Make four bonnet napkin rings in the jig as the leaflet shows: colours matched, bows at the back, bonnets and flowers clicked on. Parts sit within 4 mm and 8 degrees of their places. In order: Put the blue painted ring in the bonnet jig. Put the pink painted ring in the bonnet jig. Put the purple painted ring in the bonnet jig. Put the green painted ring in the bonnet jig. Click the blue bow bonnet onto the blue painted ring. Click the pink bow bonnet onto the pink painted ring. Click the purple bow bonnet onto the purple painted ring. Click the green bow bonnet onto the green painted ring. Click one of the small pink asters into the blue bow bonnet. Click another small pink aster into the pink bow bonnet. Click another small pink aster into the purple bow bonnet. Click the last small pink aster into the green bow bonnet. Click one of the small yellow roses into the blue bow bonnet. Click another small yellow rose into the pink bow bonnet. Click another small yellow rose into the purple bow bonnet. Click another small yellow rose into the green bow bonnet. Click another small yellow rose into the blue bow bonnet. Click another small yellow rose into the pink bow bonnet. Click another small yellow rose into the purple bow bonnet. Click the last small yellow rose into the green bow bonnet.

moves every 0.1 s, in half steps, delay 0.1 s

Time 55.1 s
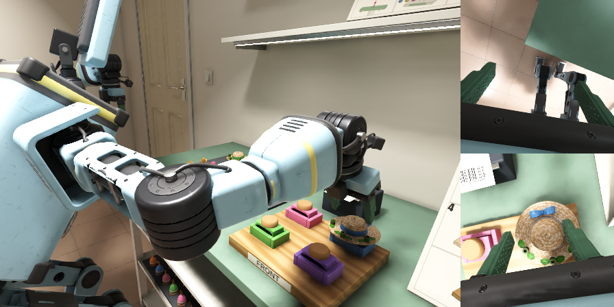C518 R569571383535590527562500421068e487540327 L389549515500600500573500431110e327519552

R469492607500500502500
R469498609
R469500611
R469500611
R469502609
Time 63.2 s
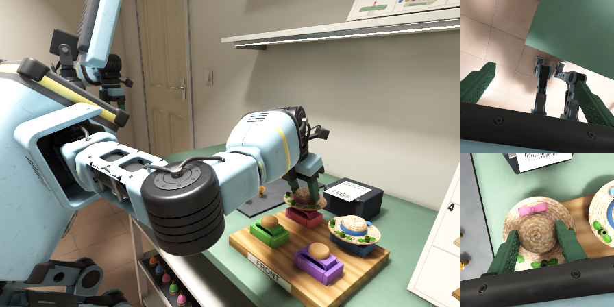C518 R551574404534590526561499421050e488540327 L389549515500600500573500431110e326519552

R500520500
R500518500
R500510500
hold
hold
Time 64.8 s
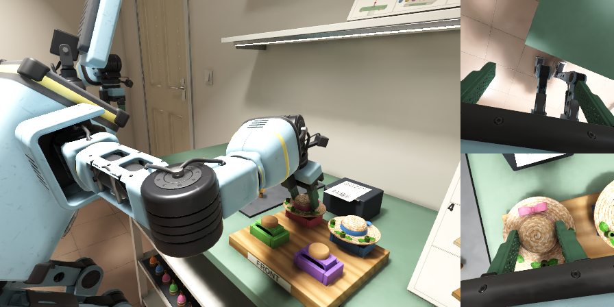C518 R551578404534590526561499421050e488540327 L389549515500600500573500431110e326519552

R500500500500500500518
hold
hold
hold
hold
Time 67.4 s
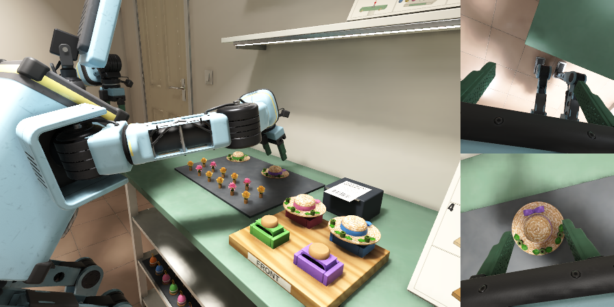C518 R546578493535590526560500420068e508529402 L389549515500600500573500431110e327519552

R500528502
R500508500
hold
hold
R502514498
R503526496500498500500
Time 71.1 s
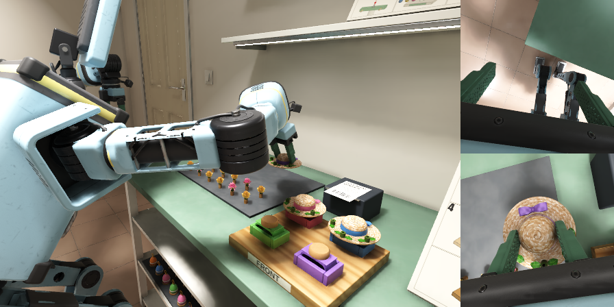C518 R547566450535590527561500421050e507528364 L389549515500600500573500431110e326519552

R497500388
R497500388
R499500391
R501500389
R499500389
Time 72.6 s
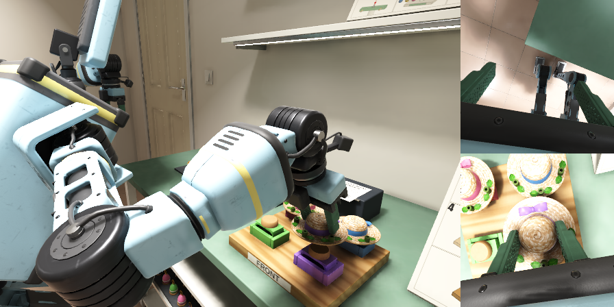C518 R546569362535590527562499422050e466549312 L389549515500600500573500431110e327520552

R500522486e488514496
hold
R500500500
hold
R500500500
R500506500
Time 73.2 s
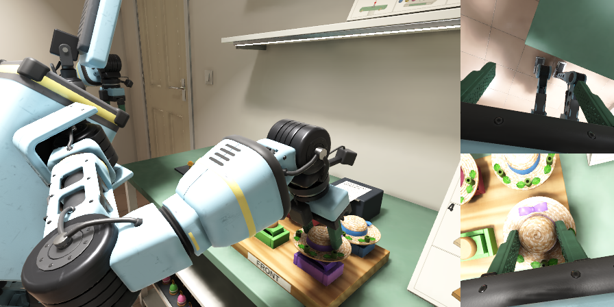C518 R546573358535590526562499421050e463551310 L389549515500600500573500431110e327520552

R498514502
R498518502500502500500
R498518500
R500518500
R500516500
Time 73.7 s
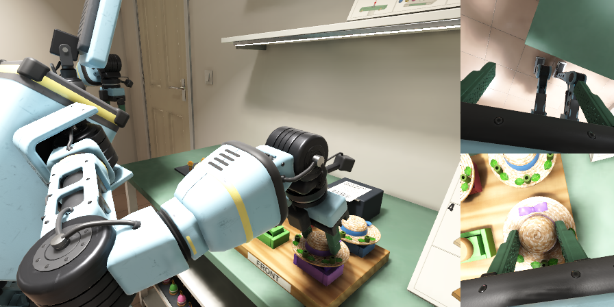C518 R546576359535590526561499421050e462551310 L389549515500600500573500431110e327520552

R500510500
R500504500
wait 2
R500508500
R500514500
R500518500
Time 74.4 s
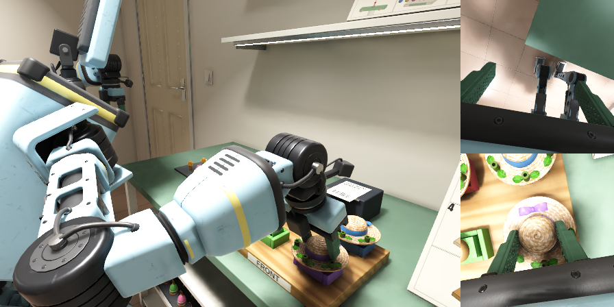C518 R546578359535590526561499421050e461551309 L389549515500600500573500431110e327520552

R500520498
hold
hold
R500510498
R500502500
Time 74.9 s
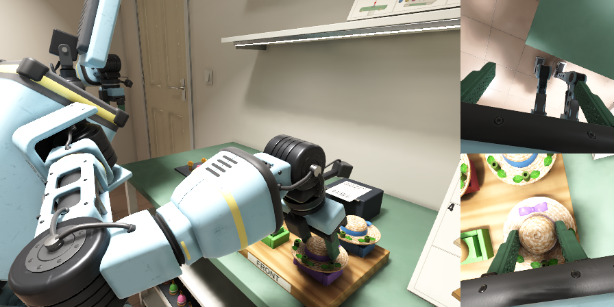C518 R546578359536589527561499421050e461552309 L389549515500600500573500431110e327520552

R500500500
hold
hold
R500500500500500500518
hold
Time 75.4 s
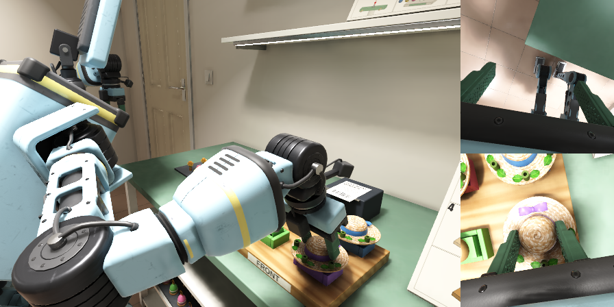C518 R546578359535590526561499421053e461551309 L389549515500600500573500431110e327520552

hold
hold
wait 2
R499478506
R498458516e515496506
R493456547500498500500e528492512
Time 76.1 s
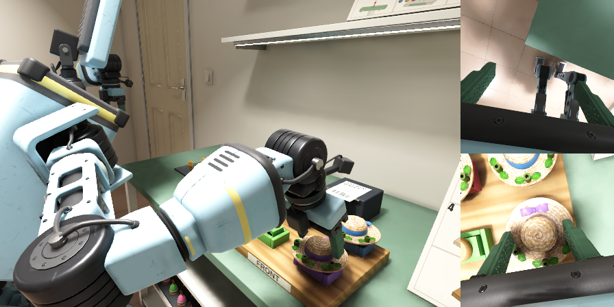C518 R546575359535590526561499421068e462551309 L389549515500600500573500431110e327520552

R488466579e538490518
R482478601500496500500
R482488606
R480498606502496500500
R482500606502494500500
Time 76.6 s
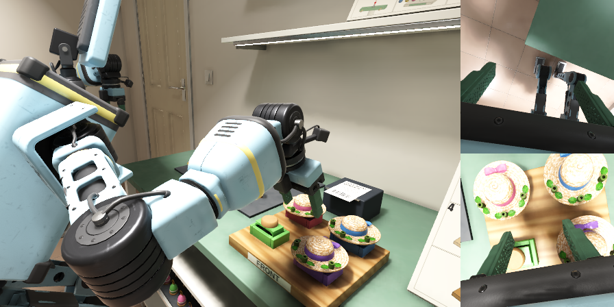C518 R542568382535590527563499422068e471547314 L389549515500600500573500431110e327519552

R482500606500494502500
R480500606500496502500
R480500606500496500500
R480500606502494500500
R480500606502494500500
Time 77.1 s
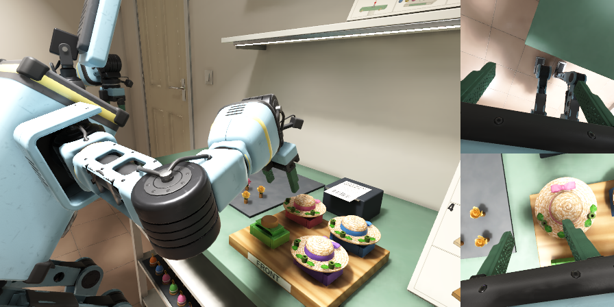C518 R536568411533590528566499425068e486540326 L389549515500600500573500431110e327519552

R482500606500496500500
R482500606500496500500
R482500606500494500500e548474582 Le498500500
R480500606e543472586
R480498606502496498500e537476587
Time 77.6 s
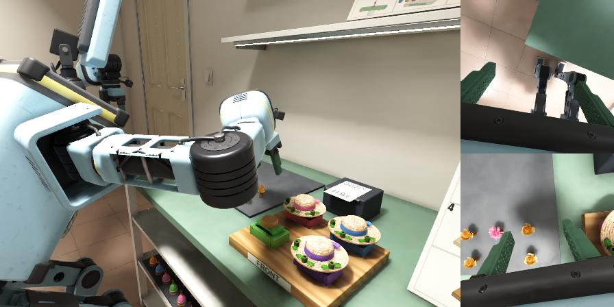C518 R531569440532590530570499428068e501534346 L389549515500600500573500431110e327519552

R480502606502496500500e532480592
R482502606500494500500e527482599
R482500606e521484600
R482500604500496500500e513482599
R482500604502496500500
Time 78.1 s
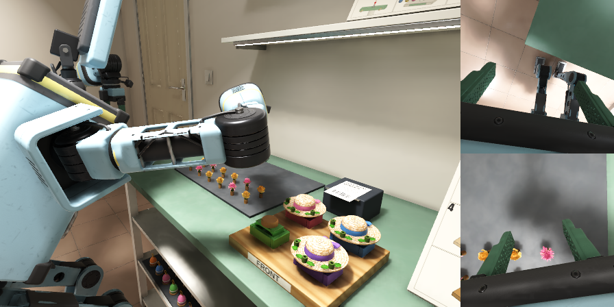C518 R525569469530590531572499431068e509528372 L389549515500600500573500431110e327520552

R480500606502496500500
R480500606500494498500
R482500606500494498500
R482500606e481494600
R482500606502496500500e473492599
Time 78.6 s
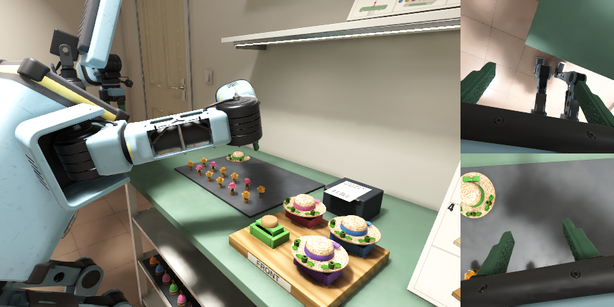C518 R519569497529590532575499434068e508526400 L389549515500600500573500431110e327519552

R482498606
R482500604500496498500
R482508604500494498500
R482518601
R484538589
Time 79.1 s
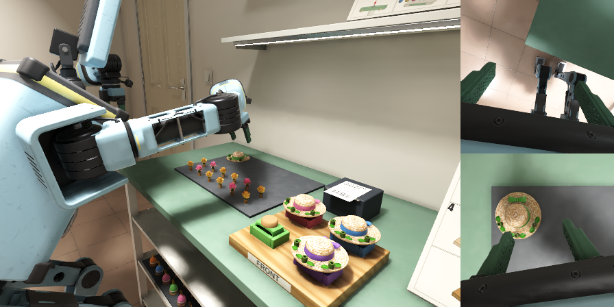C518 R514570526527590533578500437068e498526428 L389549515500600500573500431110e326519552

R489554573502498498500
R495556544
R499546518
R502526502
hold
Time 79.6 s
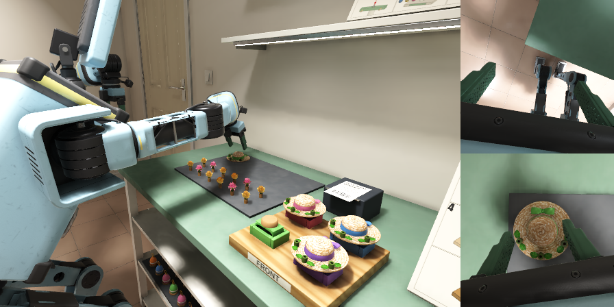C518 R511582539527590534578500438068e486535444 L389549515500600500573500431110e326519552

hold
hold
R502500500500506498500e498494502
R504500501503516496500e496490501
R502500500505524495500
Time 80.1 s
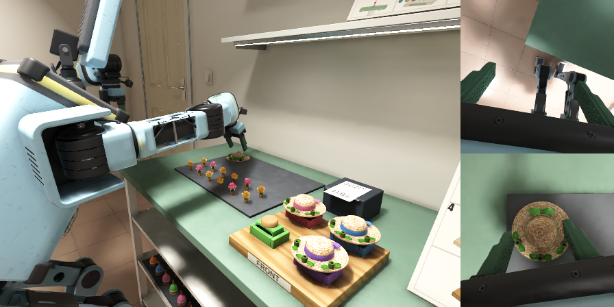C518 R511582539530589534576499435068e486535444 L389549515500600500573500431110e326519552

R504498499507528493500
R502498498507524495500
R502498498505518495500
R502500500
hold
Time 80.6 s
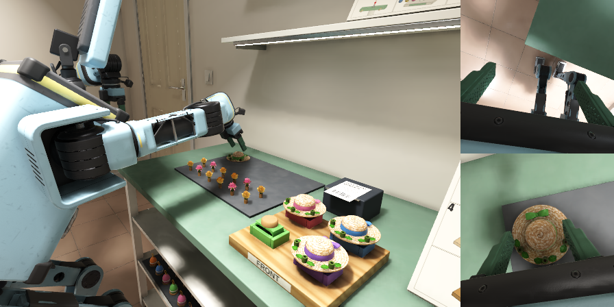C518 R512582539541586531561500421068e485533444 L389549515500600500573500431110e326519552

hold
hold
R498514498500502500500
R498528498
R500532498
R500528498
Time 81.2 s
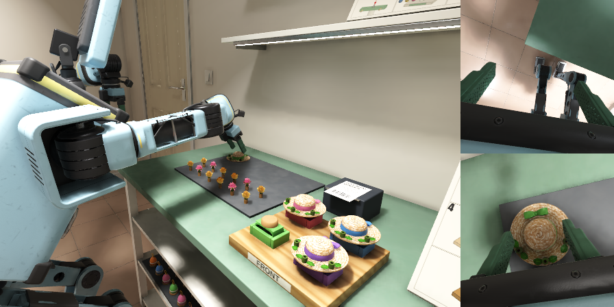C518 R512585539541586531560500420068e485535445 L389549515500600500573500431110e326519552

R498526500498500502500
R500522500
R500512500500500500500
hold
hold
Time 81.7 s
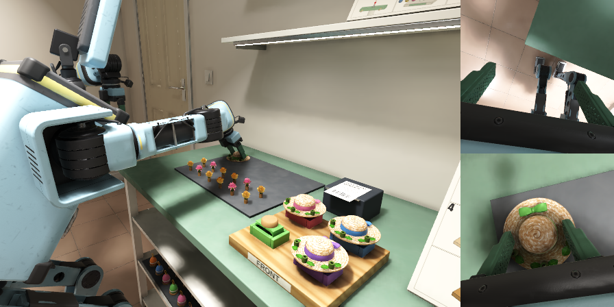C518 R512591539541586530560499420068e485538445 L389549515500600500573500431110e326519552

R500500500500500500460
R500500500500500500460
R500500500500500500460
R500500500500500500460
R500500500500500500490
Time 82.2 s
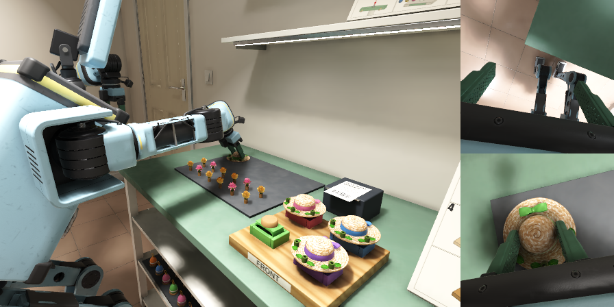C518 R512591539541586530560499420050e485538445 L389549515500600500573500431110e326519552

R500500500500500500490
R500500500500500500490
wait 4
R500478500
R500452498
R502424490e508454489
R504410476e518446476
R506414450e536444451
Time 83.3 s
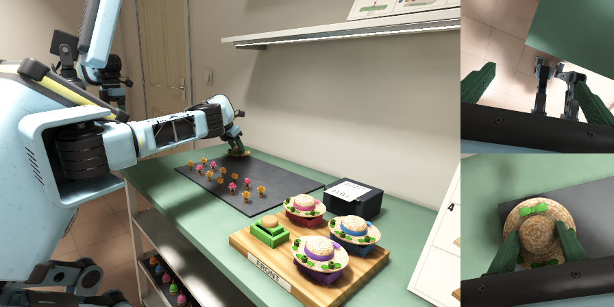C518 R512582538541586530560499420050e486533444 L389549515500600500573500431110e326519552

R505434426
R508456406
R508480396
R509492392
R507500390498500502500e542494397
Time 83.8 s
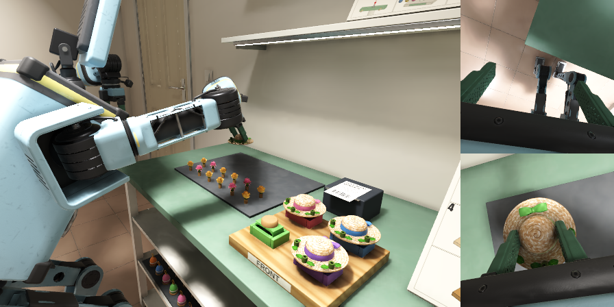C518 R514566517541586531560500420050e499523423 L389549515500600500573500431110e326519552

R507502390e535496394
R507500390e526498395
R509502390e518500394
R509502390
R509500390
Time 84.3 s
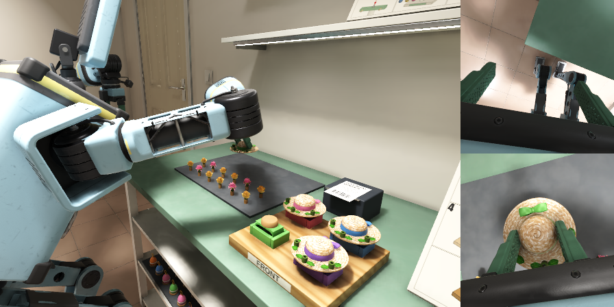C518 R517566488541586531561499420050e508522395 L389550515500600500573500431110e326520552

R509500390500500502500
R509500390
R509500390
R509500392e474518391
R509500392
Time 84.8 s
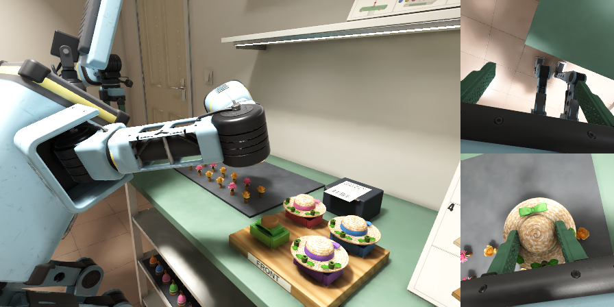C518 R519565458541586531561500420050e507527365 L389549515500600500573500431110e327520552

R507500392
R507502390
R509498392
R511498392
R511500392
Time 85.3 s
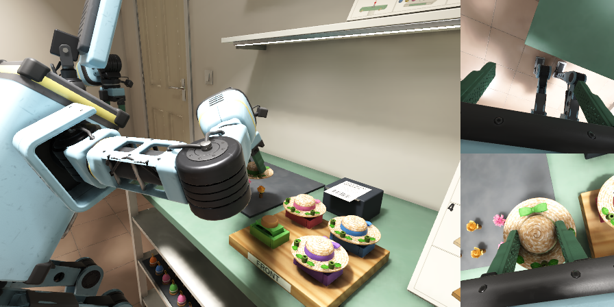C518 R522566429541586531561500421050e495536337 L389549515500600500573500431110e326520552

R509500392
R509500390
R509502392
R508512396
R508522406498500500500
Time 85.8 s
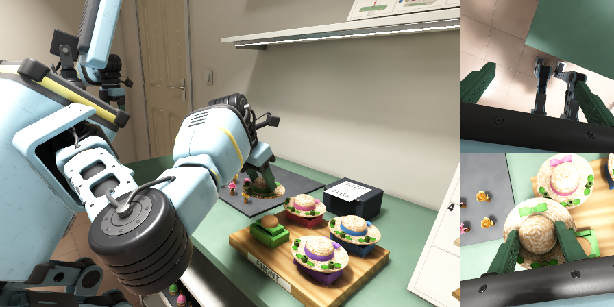C518 R524566400540586531561500421050e475547316 L389549515500600500573500431110e326520552

R506528432
R504530462
R500522486
hold
R500500500
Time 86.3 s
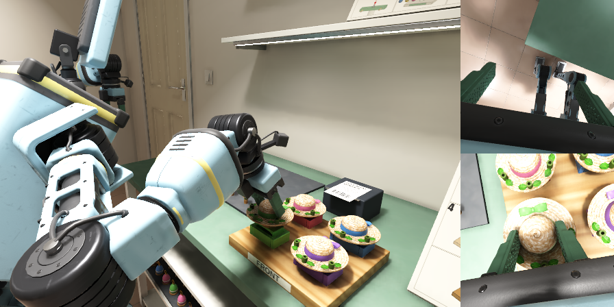C518 R526572384540586530561499421050e461552309 L389549515500600500573500431110e326520552

hold
R500500500
R502508500
R502514500502500500500
R502518500
R500520500e496510501
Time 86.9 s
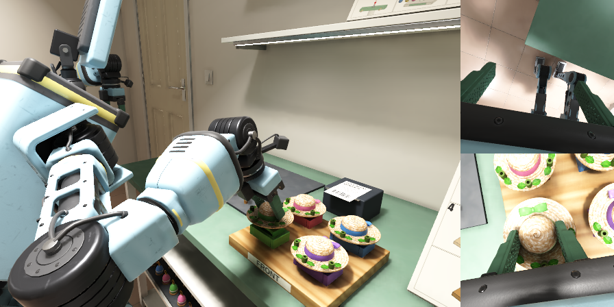C518 R526574384540586530561500421050e460552309 L389549515500600500573500431110e327520552

R500520500
R500516500
R500512500
hold
hold
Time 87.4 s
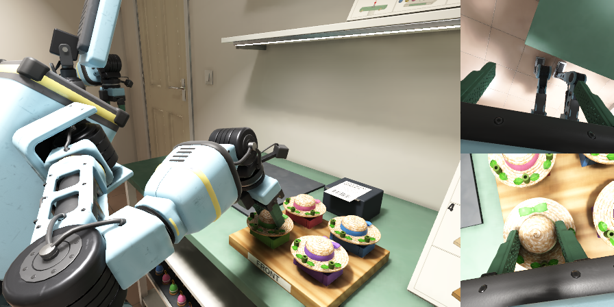C518 R526578384541586531561500421050e459554309 L389549515500600500573500431110e326519552

hold
R500508500
R500514500
R500518500
R500520500
R500522500
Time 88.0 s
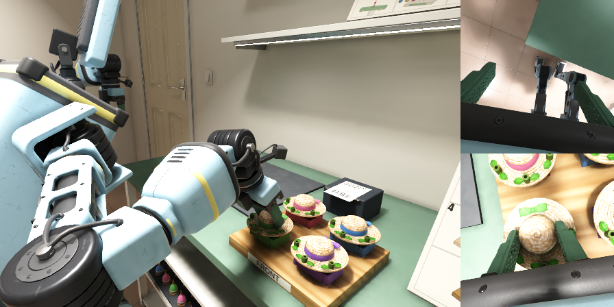C518 R526578384542585531561499421050e458554308 L389549515500600500573500431110e326519552

R500520500
R500510500
R500502500
R500500500
hold
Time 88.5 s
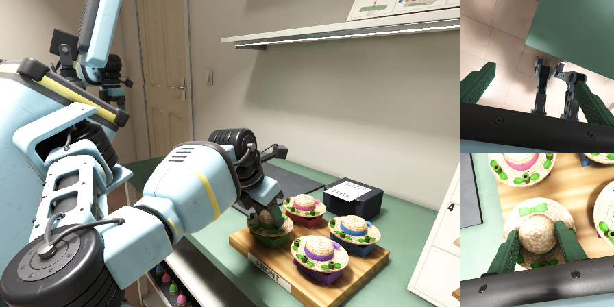C518 R526578384541586531561500421050e458553308 L389549515500600500573500431110e326519552

hold
R500500500500500500518
hold
hold
hold
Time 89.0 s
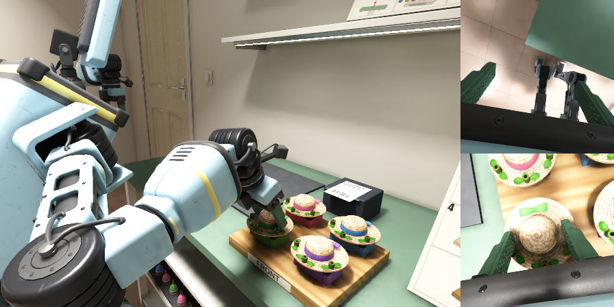C518 R526578384540586531561500421068e459553309 L389549515500600500573500431110e326519552

hold
hold
R499480506
R494458515e521496507
R479454543e540490516
R466464574500500502478e561478528
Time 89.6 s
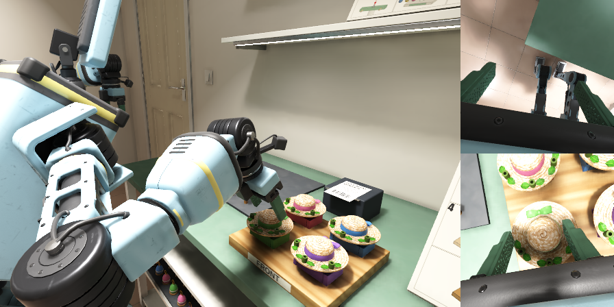C518 R525573387541586531561500421068e461552309 L389549515500600500573500431110e326519552

R457478593497500504500e575470536
R453490596497500506500
R453498598497500506500
R453500598497500506500
R451502598497500504500
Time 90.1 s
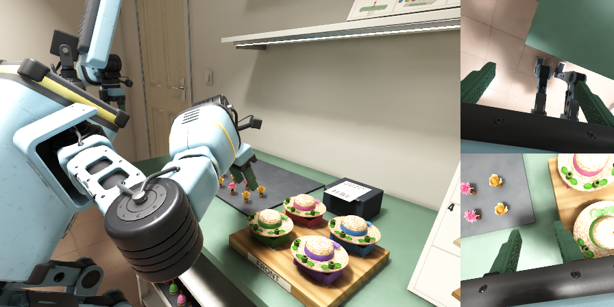C518 R513569411538588528561500420046e480544320 L389549515500600500573500431110e327520552

R451502598497500504500
R453500598497500506500e575456605
R453500598497500506500e566450611
R453500598497500504500e556456620
R453502596497500504500e544460624
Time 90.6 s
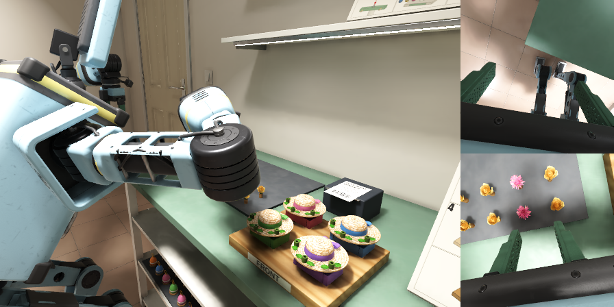C518 R500569438535590526560499420046e501532347 L389549515500600500573500431110e327519552

R453502596497500506500
R453500598497500506500
R451502598
R453502598499498504500
R453506596497500504500e492484616
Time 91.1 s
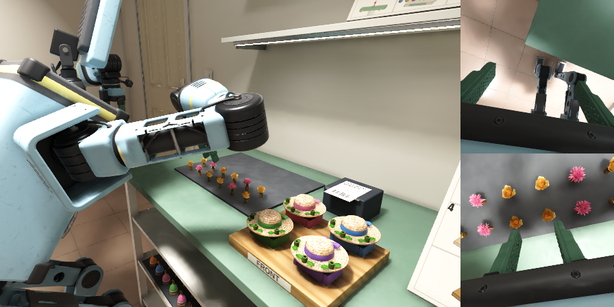C518 R486569464532592523560499420046e509523382 L389549515500600500573500431110e327519552

R453512594497500504500e482486615
R458528587499500504500e481500598
R464546573
R479552545
R491544521
